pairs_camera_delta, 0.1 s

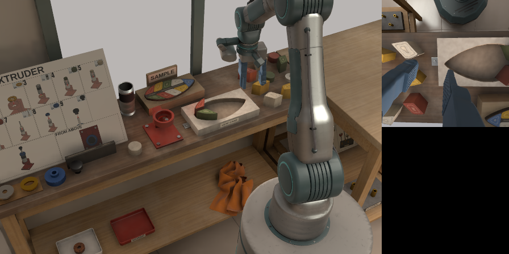R 183 -147 1542, 2 73 68, -98 14 -11, 50. Base. Camera 1049, 2 -72 -69

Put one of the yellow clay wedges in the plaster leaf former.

position x=+26 y=-12 z=+13 rotation rx=-0.5 ry=-17.3 rz=-15.5
